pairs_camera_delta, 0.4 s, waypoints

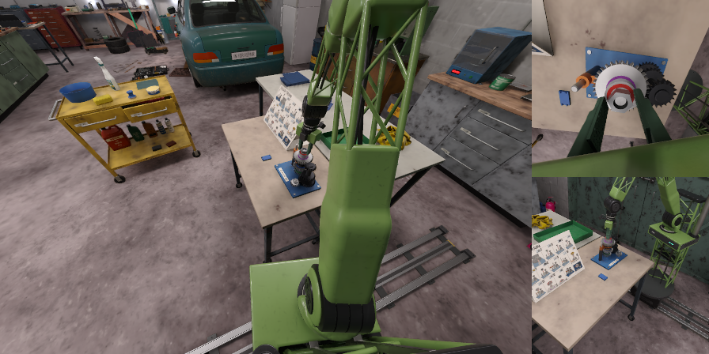R 197 -134 914, -1 64 77, 69 56 -46, 42. Base. Camera 793, 0 -65 -76

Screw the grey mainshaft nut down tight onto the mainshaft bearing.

position x=+0 y=+0 z=+0 rotation rx=-0.2 ry=-1.8 rz=-2.1 grip=-15 | base forward=+0 left=+0 turn_left=+0.0
